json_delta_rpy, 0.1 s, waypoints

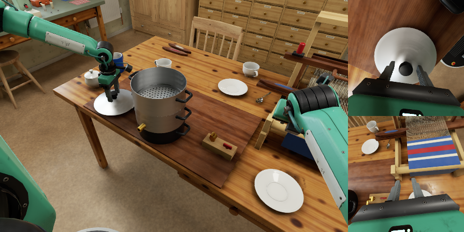R 721 -328 221, 61 12 -78, 18 -98 -1, 32. L 574 366 58, -1 0 -100, -90 -44 1, 62. Base. Camera 161 -357 661, 55 48 -68, 65 -76 0

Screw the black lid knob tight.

{"right": {"position": {"x": 0.6, "y": -0.1, "z": 0.2}, "rotation": {"roll": 0.0, "pitch": -0.1, "yaw": -0.6}}, "left": {"position": {"x": -0.2, "y": 1.3, "z": -1.0}, "rotation": {"roll": 0.4, "pitch": -0.3, "yaw": 39.5}}}
